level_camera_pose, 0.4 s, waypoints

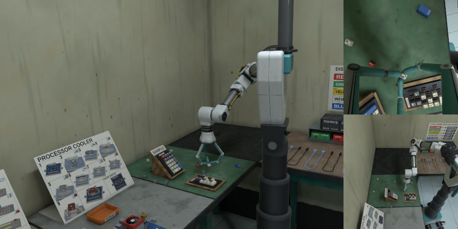R 155 695 1587, 0 100 0, 16 0 -99, 10, tips 0 -5 167, 13 5 168, -14 7 168. Base. Camera 724, -1 24 97, 100 6 0
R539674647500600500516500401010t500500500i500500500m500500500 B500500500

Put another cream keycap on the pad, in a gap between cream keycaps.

R536674628500600500560500420000t500499500i497500499m504499499
